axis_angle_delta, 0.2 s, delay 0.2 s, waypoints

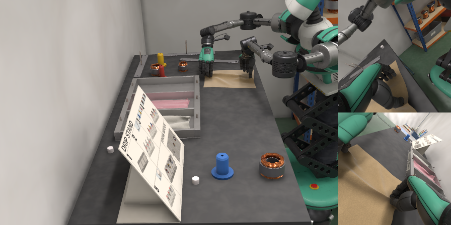R 555 -171 29, 1 1 -100, 28 96 1, 0, tips 14 40 124, 20 51 126, 3 49 125, -13 47 122, -28 48 109. L 360 -114 32, 0 -1 -100, 28 96 -1, 61, tips 15 -9 125, 21 -85 126, 4 -85 126, -13 -86 122, -28 -88 109. Base. Camera 994 1748 845, -10 -88 -46, -99 15 -7

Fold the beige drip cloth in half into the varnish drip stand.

right position: 0.0 0.0 0.2; rotation: -0.49 0.82 0.31 0.2; thumb: 0.6 3.5 -1.9; index: 0.0 -2.0 -0.9; middle: 0.2 -0.9 -0.5; ring: 0.0 0.0 0.0; little: 0.0 0.1 0.0
left position: 0.0 0.0 0.0; rotation: -0.91 0.39 0.15 0.5; gripper: 6.5; thumb: 0.0 0.1 0.0; index: 0.0 -0.1 0.0; middle: 0.0 -0.1 0.0; ring: 0.0 -0.1 0.0; little: 0.0 -0.1 0.0
base: 0.0 0.0 0.0
